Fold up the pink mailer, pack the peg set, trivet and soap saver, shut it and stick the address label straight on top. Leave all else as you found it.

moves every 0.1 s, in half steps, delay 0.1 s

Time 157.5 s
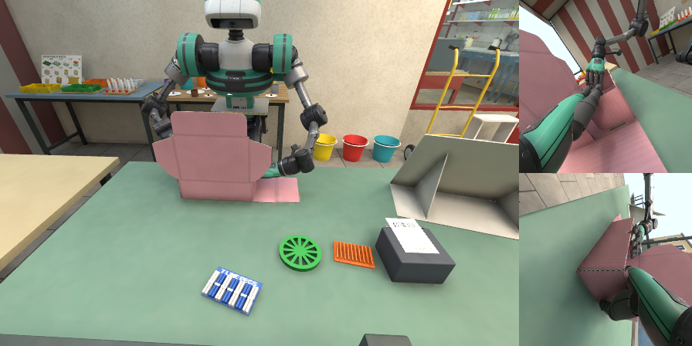C532 R434623437496581441599498490004t513542623i521561624m505562624r488562622l473562609e373586539 L492625439455587517588547497027t549394574i527357597m504347602r483356597l461380589e560586504

Ll499496494
Ll499497495
Ll499497495
hold
R500534498 Lt502502502l499498495
R500544500 Ll499498496
R500550502 Ll499498496
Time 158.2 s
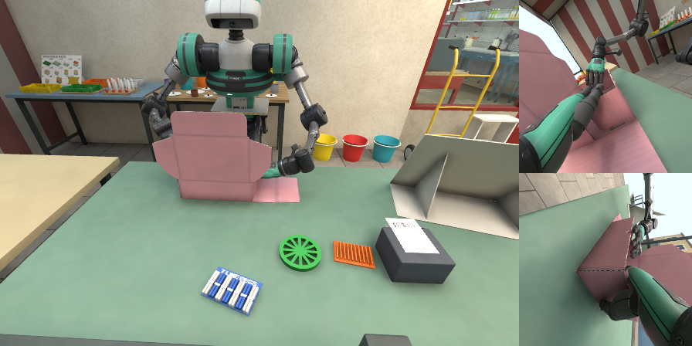C532 R434623437496581441599498490004t513542623i521560624m505561624r488561622l473562609e373586538 L492625439455587517588547497027t550394574i527357597m504347602r483356597l460377586e560586504

R500552502498496502500 Ll499499496
Ri499491497 Ll499498495
R500552500496496502500 Ll500499496
Lt502503503l500499497
Ll500500499
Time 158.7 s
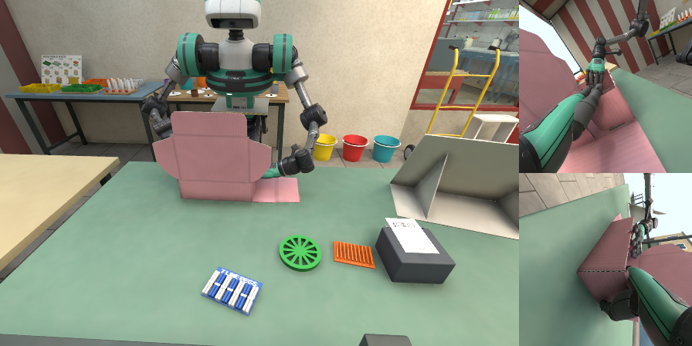C532 R434623437495581442599498489004t512541623i521560624m505561624r488561621l473562609e373586538 L492626439455587518588547497027t550394574i527357597m504347602r483356597l459375580e560586504

Ll500500501
R498548500t507530485i500487495m500494498r500496499 Lt502502503
R498542500t508532483i500486495 Ll501501502
R496536500 Lt501502503l501501502
R496532500r501495498 Lt501502503l501501502
R496526500 Ll500501502
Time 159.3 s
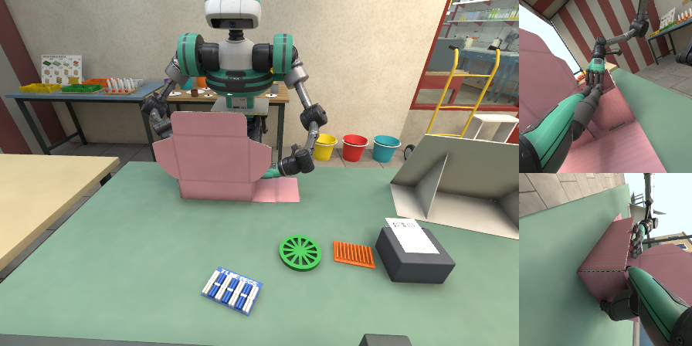C532 R434623437495581442599499489003t512542623i521560624m505561624r487561622l473562609e373586538 L492626439455587518588547497027t549394574i527357597m504347602r483356597l460375581e560586504

R494520501 Ll500501502
R494516501 Ll500501502
R494510501 Lt501502503
R492508501 Ll499501501
Ll499501501
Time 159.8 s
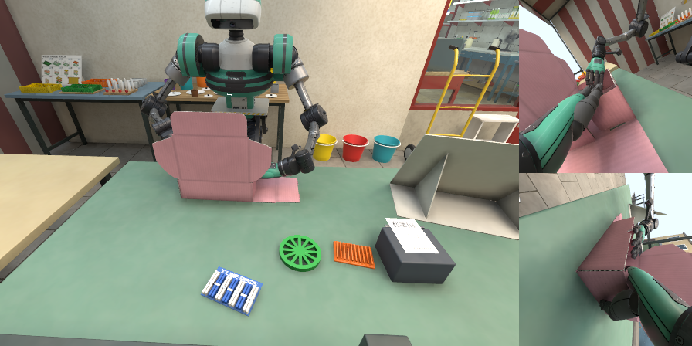C532 R434623437495581442599499490003t513543623i522561625m505562624r488562622l473562609e373586538 L492626439454587517588547497027t549394574i527357597m504347602r483356597l461376584e560587505

Ll499501502
Ll500501502
hold
Ll500502502
hold
R492506501t506532482i498483493m500492496 Ll500500499
R494504501
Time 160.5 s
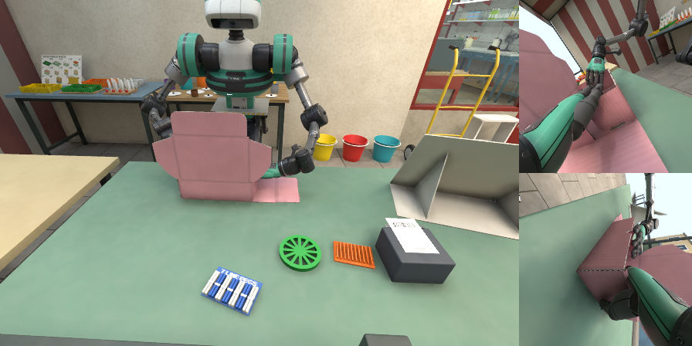C532 R434623437495581442599499490003t513543623i522561625m505562624r488562622l473562609e372586539 L492626439454587517588547497027t550394574i527357597m504347602r483356597l460378587e560586505

R494500499l500499500
R496496498
R496492498 Ll500499500
R496492496
R494494497
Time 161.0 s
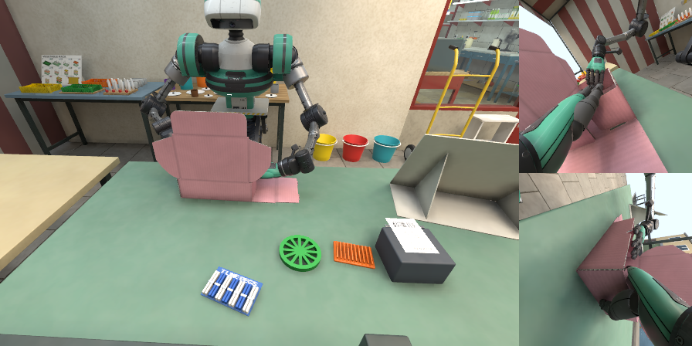C532 R434622438494581442600500490003t513543623i521561625m505562624r488562622l473562609e372586539 L492626439454587517588547497027t550394574i527357597m504347602r483356597l460377585e560587505

Ll500502502
Ll500503503
Ll500502501
Ll499499499
R498496496t502518493i500491497m500496499r500497499
R500496496t500501500i500499500m500499500r500500501l500501500 Ll499499499
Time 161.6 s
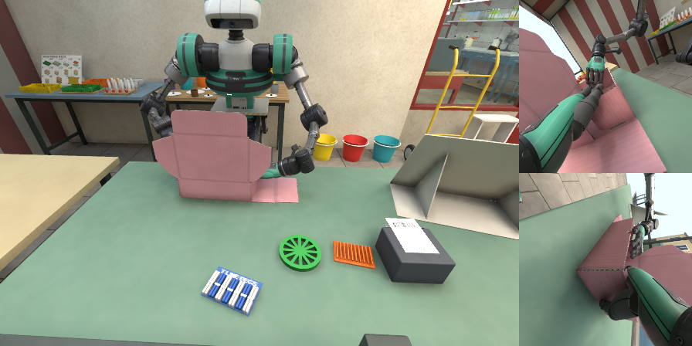C532 R433622437494581442600500490003t513543623i521561625m505562624r488562622l473562609e372585539 L492626439454587517588547497027t550394574i527357597m504347602r483356597l460378586e560586505

R499494494t500499500i500501500m500501500r500501500 Ll500499498
R499496494t500499500i500502500m500502500r500502500l500502500
R501496494498498496500t499499499i500502500m500502500r500503499l500503500 Ll500501500
R504498496t499498500i500502500m500503500r500503500l500503500 Ll500501501
R504498496t500488500i500506500m500507500r500505500l500505500
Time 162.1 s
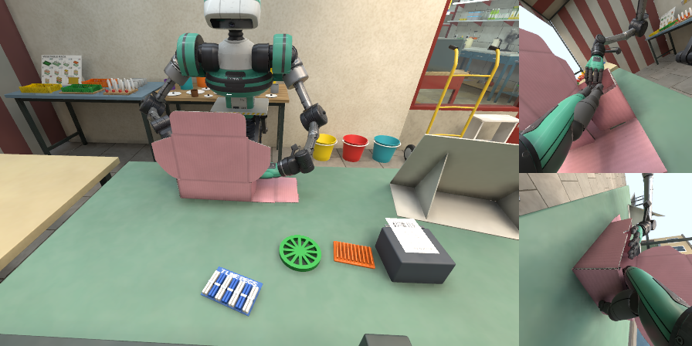C532 R433620437496580440600499491010t514539624i521564625m505564625r488564622l473564609e372585539 L492626439454587517588547497027t550394574i527357597m504347602r483356597l460376584e560586505

R503498494t501486500i500507500r500502500l499504500 Ll500501501
Rt502490500i500506499 Ll500501501
R502500496t501497500m500499500 Lt500502504l500501501
Rm500497501
R500502498i499499500
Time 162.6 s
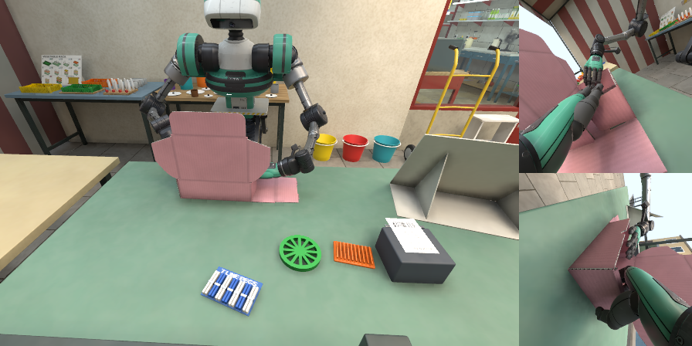C532 R434619436496580440600498491031t515526624i521574625m505571625r488568622l473569609e372585538 L492626439455587517588547497027t550394574i527357597m504347602r483356597l460378585e560586505

Ri500498501m499497500 Lt499502503l500500501
Ri500497501
Ri500497500
R498504496i500497500m500498499 Lt501502503
Ri500497500m500498499
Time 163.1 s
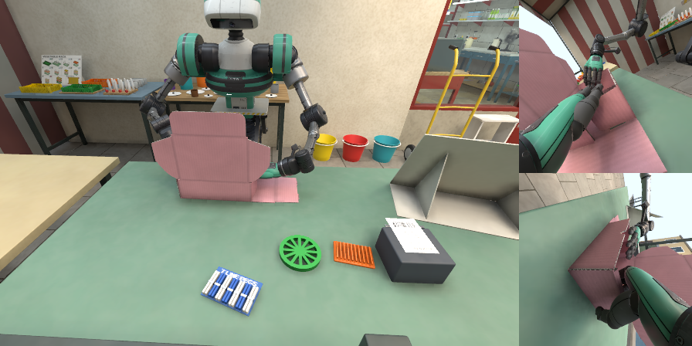C532 R434619436496580440600498491028t515527624i521572625m504569626r488567622l473569609e372585538 L492626439455587517588547497027t549394574i527357597m504347602r483356597l460377585e560586505

hold
hold
hold
Rt500503501m501500500r500495500l500495500
hold
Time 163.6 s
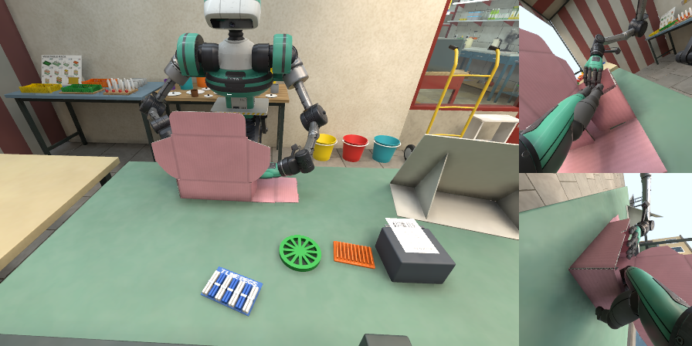C532 R434620436496580440600498491027t515527624i521570626m504568625r488567622l473569609e372585538 L492626439455587517588547497027t550394574i527357597m504347602r483356597l460377585e560586505

Rt500504500i500499500r500495500l500495500 Ll500500499
R498502498t500506500r500500499l500495500
Rl500495500
Rt500505500l500495500 Ll500500501
Rt500505500
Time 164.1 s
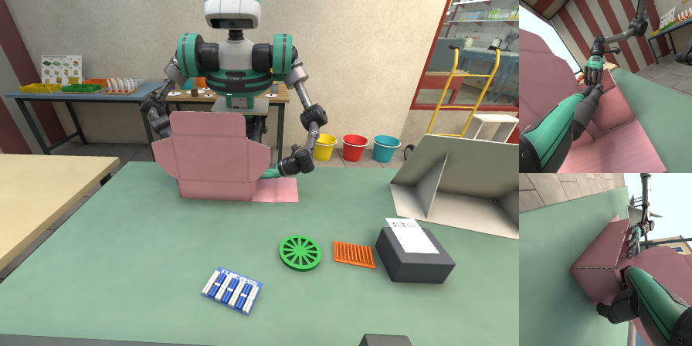C532 R434620436496580440600498491020t515534625i521570626m505568625r488565621l472561609e372585538 L492626439455587517588547497027t550394574i527357597m504347602r483356597l460377584e560586505

Rt500505500r500501500l500501500
Rt500505500 Ll499500500
Rt500502499i500497499l500504500
Rt501506498i500495499m500498500 Ll499499499
Rt501510496i500492498m500496499r500499500
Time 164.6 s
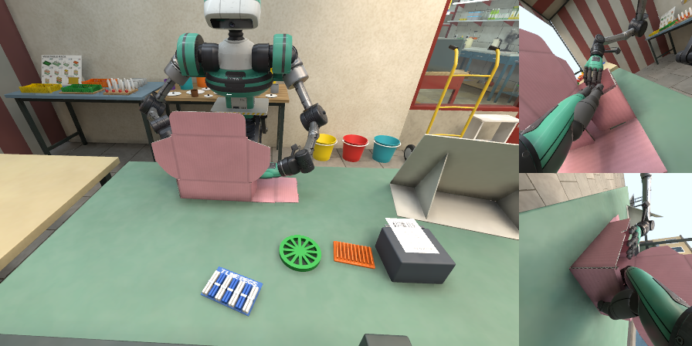C532 R434620436496580440600498491015t515539625i521569625m505568625r488566621l472563609e372585538 L492626439455587517588547497027t550394574i527357597m504347602r483356597l460376584e560586505

Rt501512496 Ll500499499
Rt501511496i500494499m500497499 Ll500501501
R502502498r500499500
R502502498l500499500 Ll500501500
R502502498m500498499r500499500 Ll500501500
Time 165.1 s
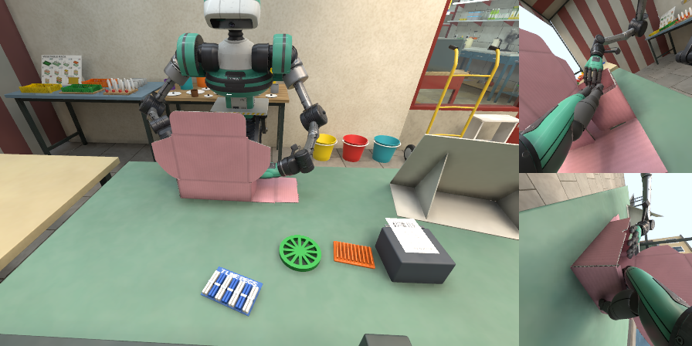C532 R433620436496580440600498491007t515543623i521564625m505565624r488565621l472564609e372585538 L491626439455587517588547497027t550394574i527357597m504347602r483356597l460376584e560586505

R502502500r500499500 Ll501501501
R502502500 Ll501501502
R502504498r500499500
R502506498
R502508498t502508497i500497499
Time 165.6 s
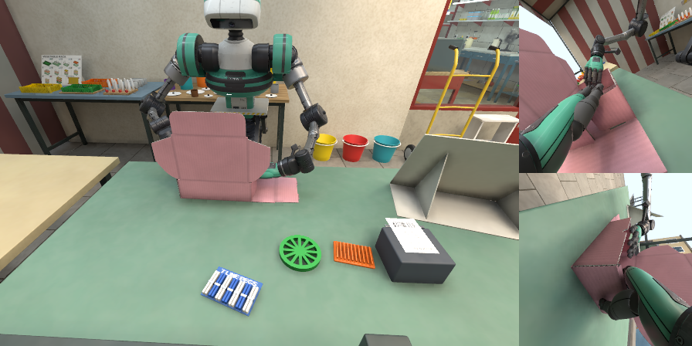C532 R433620436496580440600498491006t515543623i521564625m505564624r488564621l472564610e372585538 L492626439455587517588547497027t550394574i527357597m504347602r483356597l461377585e560586505

R502510498r500498500
R502514498m500499500 Ll499500500
R502520498 Lt501502502
R502522498r500498499
R500522498
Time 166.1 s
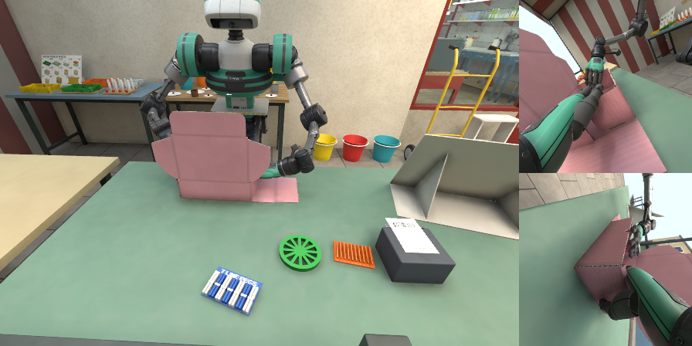C532 R433622436496580440600498491006t514543623i521563624m504564624r487564622l472564609e372585539 L492626439455587517588547497027t549394574i527357597m504347602r483356597l460377585e560586504

R500526498t503508497 Lt501501503
R500528498500498500500
R500530498t503510496r500499500
Lt498501502
hold
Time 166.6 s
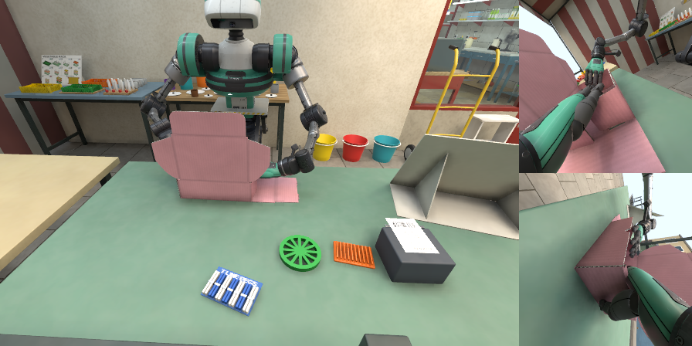C532 R433622436497580440600497491006t513542623i521562624m505563624r487563621l472564609e372586538 L492626439455587517588547497027t551394574i527357597m504347602r483356597l460377585e560586504

Rt503510497 Lt499502503
R498528498 Lt503503504
Lt505504504
R498532498 Lt503504504
R498536498 Lt503504504
R498540498 Lt502503503
R498542498 Lt502502503l501501500
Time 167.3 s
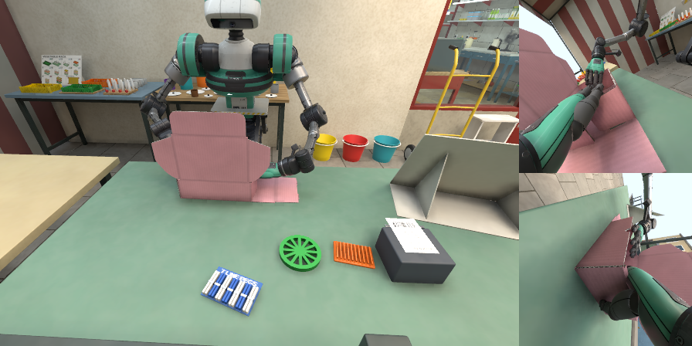C532 R433623436497581441599497490006t513542623i521562624m505563624r487563621l472564609e372586538 L492625439455587517588547497028t550395575i527357597m504347602r483356597l460377585e560586504

R498544498
Lt502502503
Lt503503502l500501500
Lt504503502l499500500
Lt504503502
Lt502502503
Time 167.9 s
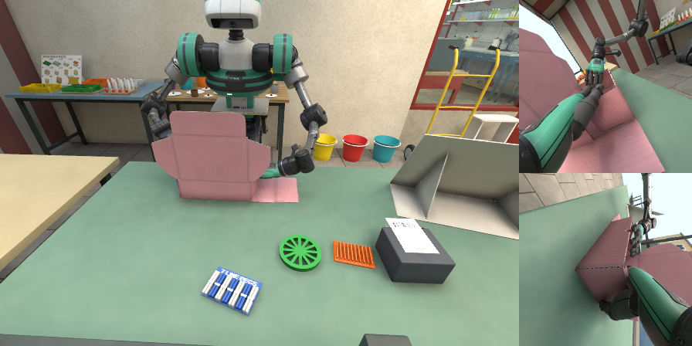C532 R433623436497582442599497490006t512541624i521562624m505563624r487563621l472564609e373586538 L492625439455587518588547497028t550395574i527357597m504347602r483356597l461379585e560586504

Rt505520491i499493498m500498499r500498499 Ll500500501
R496540496t507532483i499487495m500494498r501496499 Lt502502502
Rt508534481i499485495m500494498 Lt503503502
Rt508534481m500494498l500498499
R496538498i500486495r500496499 Lt505503503l500499500
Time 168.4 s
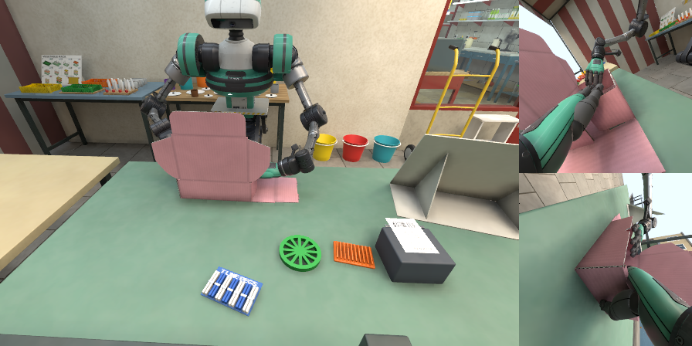C532 R433623436496582442599497490004t512542623i520561624m504562623r488562621l472564609e373586538 L492625439455587518588547497027t550394574i527357597m504347602r483356597l460378585e560586504

Lt504503503
hold
R494538497i499486494 Lt502502502l500499499
Ll500500499
Lt502502502l500501500
Ll500500499
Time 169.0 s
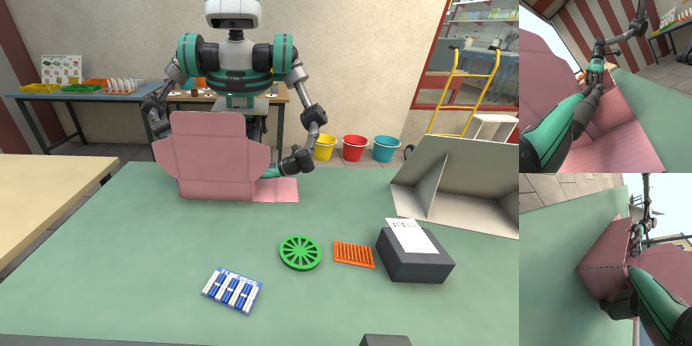C532 R433623436496582442599497490003t513542623i521561624m504562624r488562621l472562609e372586538 L492625439455587518588547497028t550395574i527357597m504347602r483356597l460376584e560586504

Lt502502502l500501501
Lt502502502l500500501
Lt502501502
Lt501501502l500501502
Lt501502502l500501501
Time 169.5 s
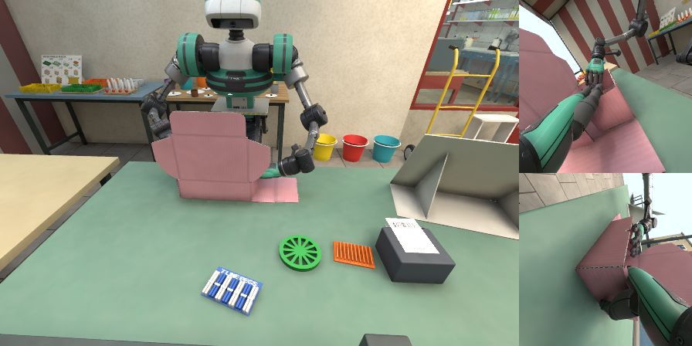C532 R433623436496582442599498490003t513543623i521561624m504562624r488562621l472562609e372586538 L492626439455587518588547497027t549394574i527357597m504347602r483356597l460376584e560586504

Lt501502502
Ll500501501
hold
Lt502502503
R494536499t506528486i500489496m500497499 Ll499499498
R494532499t505521491i500493498m500499500r500498499 L500520502l499499497
R494528497t504516493i500496499m500499500 Ll499498497
R494524497t504513495i499497499m500501500l500500501 L500516502l500498496
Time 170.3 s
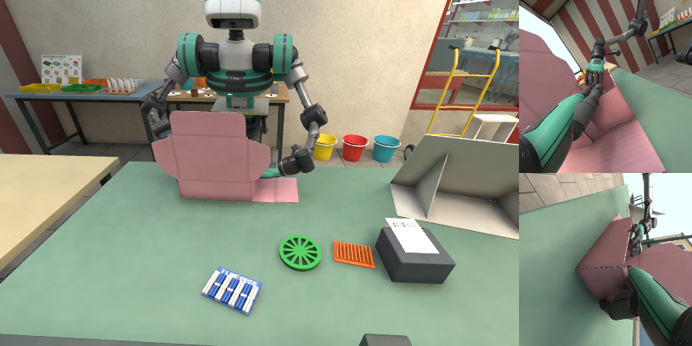C532 R433623436496582442599498490004t513542623i521561624m504562624r487562621l472562609e372586538 L492625439455587517588547497027t549394574i527357597m504347602r483356597l460380588e560586504

R494520497t504511496i500498499r500499500 L500514502l500498495
R496516496t503509497i500499500m500501500 L498512502l500497494
R496512498t503508497l500501500 L498510502l499497494
R496508498t502507498i500499500 Ll499498495
R496508498 L500508500t502501501
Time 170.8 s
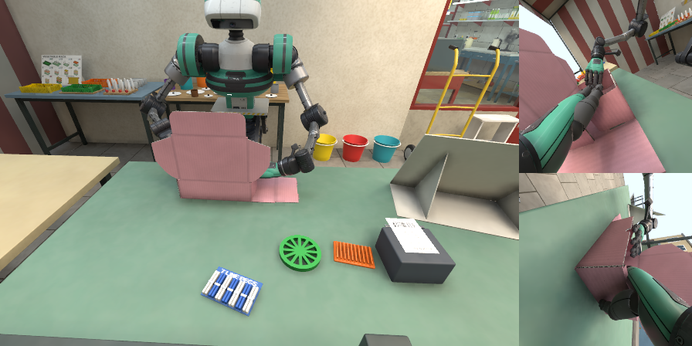C532 R433623436496581442600498491006t514542624i521563625m504564624r487563622l472563610e372585538 L492625439455587518589546497028t549395575i527357597m504347602r483356597l460377583e560587505

Rt501506498m500501500 Ll500499499
Rl500499500 Ll500499500
Rm500500501 Ll500500501
Rm500499500l500498500 Ll500501502
hold
Ll500501502
R498506498t500505498r500499500 L500506502
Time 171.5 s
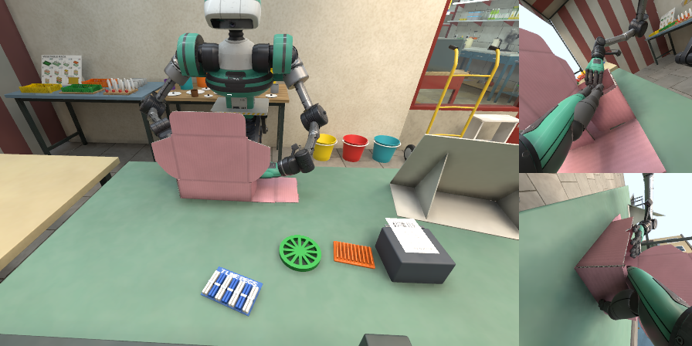C532 R433622436496581441600498491007t514541624i521563625m504564624r487563622l472562610e372585538 L492625439455587518589546497028t550395575i527357597m504347602r483356597l460376582e560586505

R498504498t500505499i500499500l500500499 L500504502t501501500l500501502
R498500498t500504499m500501501 L500502502
R498498498 L500500500l501501502
R498496498i500499499l501500500 L500500502t501500501l501501502
R500492498m500499500l501501500 L500498502t501500501l501501502
Rt499505499 L500498500
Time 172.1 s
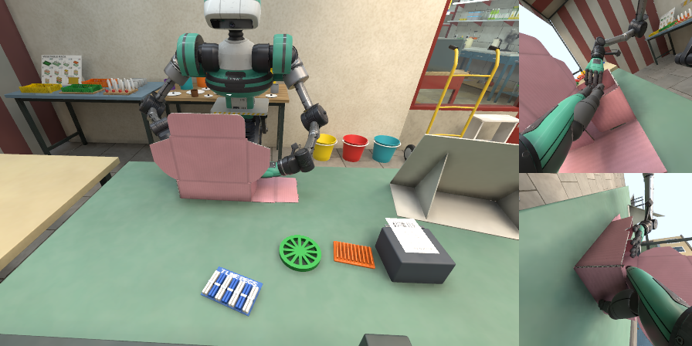C532 R433622436496580440600498491008t515541624i521563625m504565625r487563622l473563609e372585538 L492625439455588518589546497028t552395575i527357597m504347602r483356597l460377585e561586505

Rt499504499l500501500 Lt499500500
hold
hold
Ll499500500
R500498502 L500502502
R502496504i500499500 Lt500500499
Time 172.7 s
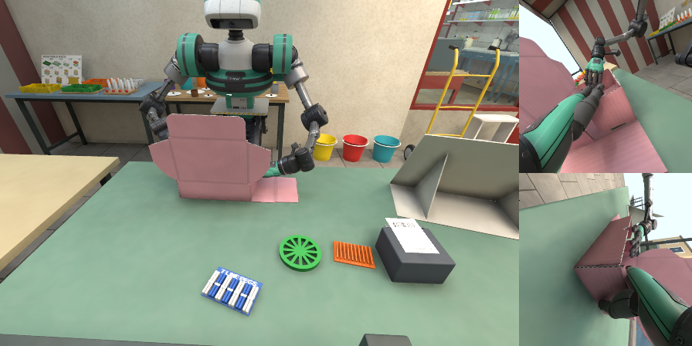C532 R433621436497580440600498492008t514541625i521563624m504564625r487563622l473564609e371585538 L492624439455588518589546497028t551395575i527357597m504347602r483356597l461378586e561586505

hold
hold
Lt501500500l500499499
Rt499505498 Lt501500501
Rt499507498 Ll500499499
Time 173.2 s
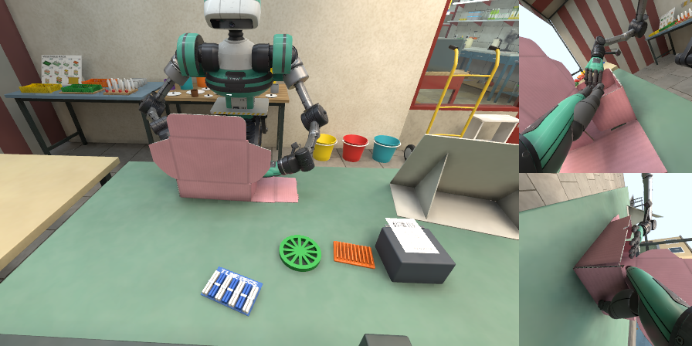C532 R433621436497580440600498492008t514540625i521563625m504564625r487563622l473564609e371585539 L492624439455588518589546497028t553395574i527357597m504347602r483356597l460377585e561586505

R502500502500500500500t500515495i499495499m500497499r501497499 Lt498500501l500499499
Rt501523490i499490497m500495498r501496499
R502500502t502525488i499489497m500495498 Ll501500500
R500500502500500500500t502525488m500495498r500496498 Lt497499500l501501501
Rr500495498
R498502502500498500500i500489496 Ll500500499
R498502500r501496499 Ll500501500
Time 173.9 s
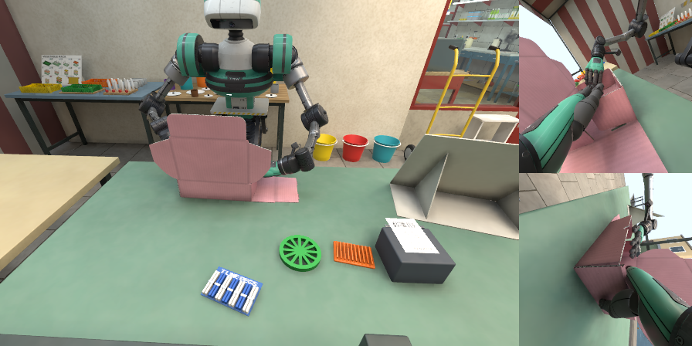C532 R433621436496580440600499491004t514543624i521562625m504563625r487563622l473564609e371585539 L492624439455588518589546497027t551395574i527357597m504347602r483356597l461377585e561586505

R498502500
R498504500 Ll500501501
R498508500
R500510500 Lt499500501
R500514500 Ll500501501
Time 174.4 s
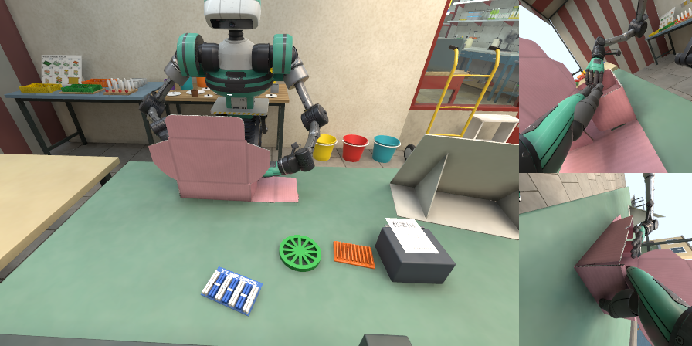C532 R433622436496580440600499492004t514543624i521562625m504563625r488562622l473564609e371585539 L492624440455588518589546497027t550394574i527357597m504347602r483356597l461378585e561586505

R500518500
R500522500 Lt500501501
R500526500 Lt501501501
R498528500t504524489r500497499 Ll499500501
R498528500 Lt499500500
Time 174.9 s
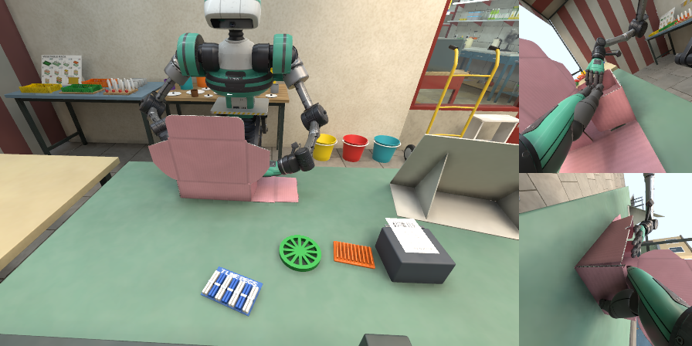C532 R433622436496580440600498491004t513543624i521561624m504562624r488562622l473564609e371585539 L492624440455588518589546497028t550395575i527357597m504347602r483356597l461379586e561586505

Lt499500500
Ll500499499
hold
Lt500499500l500498498
R498532500
R498536500
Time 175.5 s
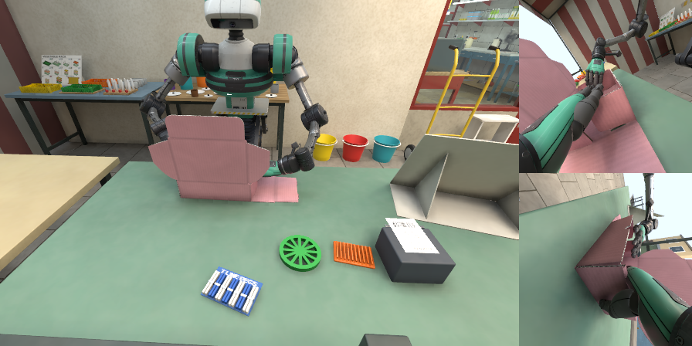C532 R433622437496580440600498491004t513543624i521561624m504562624r488562622l473564609e371585539 L492624440455588518589546497027t550395575i527357597m504347602r483356597l460377585e561586505

R498538500 Lt499500500l501501502
Lt504502500l501502502
R498538498
Lt505502500
Lt501500500l500498498
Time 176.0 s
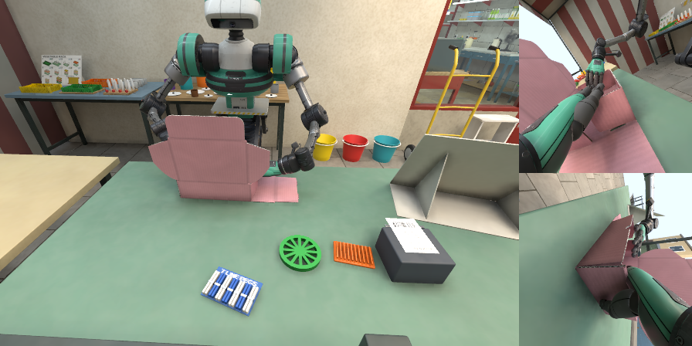C532 R433623437496580441600498491004t512543624i521561624m504562624r488562622l473564609e372585539 L492624440455588518589546497028t553395574i527357597m504347602r483356597l460378586e561586505

hold
L498500496t501500500l500499498
R498536498 L495480494494498501500t502501500l500501500
R498534498498498504500 L493454493488496501500l500500499
R500532500499498506500 L507426489486496503500t500500501l499500500
